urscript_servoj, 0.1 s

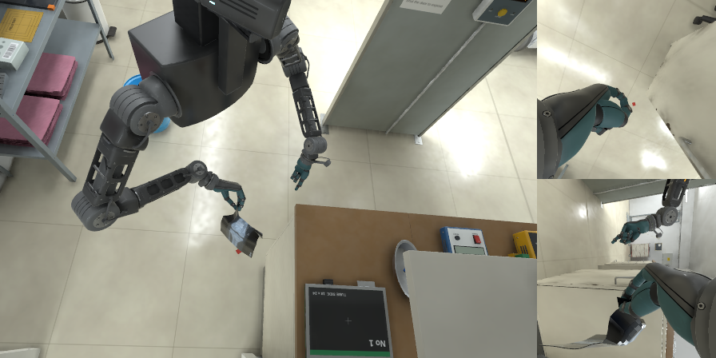R joints 11 49 -91 120 -58 -55 36, 278 -86 710, 74 -19 -64, 32 94 9, 0, tips 15 42 124, 21 53 125, 4 51 125, -13 48 122. L joints -13 37 -23 102 50 -59 124, 357 182 643, 24 -85 -47, 14 -44 88, 0, tips 33 -78 94, 28 -110 121, 6 -40 64, -10 -37 59. Torso joints 498. Base. Camera 552 -416 1910, -21 38 -90, 68 72 15
servoj([0.1953, 0.8556, -1.5851, 2.0935, -1.0155, -0.9512, 0.6229]) # right
rq_move(255) # right
set_thumb([0.015, 0.042, 0.124]) # right
set_index([0.021, 0.053, 0.125]) # right
set_middle([0.004, 0.051, 0.125]) # right
set_ring([-0.013, 0.048, 0.122]) # right
servoj([-0.2254, 0.6466, -0.4054, 1.7831, 0.8691, -1.0365, 2.1673]) # left
rq_move(255) # left
set_thumb([0.033, -0.078, 0.094]) # left
set_index([0.028, -0.110, 0.121]) # left
set_middle([0.006, -0.040, 0.064]) # left
set_ring([-0.010, -0.037, 0.059]) # left
set_torso([0.498])
set_base([0.000, 0.000, 0.0000])

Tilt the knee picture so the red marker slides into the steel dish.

servoj([0.1929, 0.8767, -1.6061, 2.0727, -1.0150, -0.8540, 0.6662]) # right
set_thumb([0.015, 0.060, 0.117]) # right
set_index([0.020, 0.041, 0.120]) # right
set_middle([0.004, 0.045, 0.123]) # right
set_ring([-0.013, 0.047, 0.121]) # right
set_thumb([0.032, -0.079, 0.095]) # left
set_index([0.029, -0.110, 0.121]) # left
set_middle([0.005, -0.039, 0.064]) # left
set_base([0.000, 0.000, -0.0001])
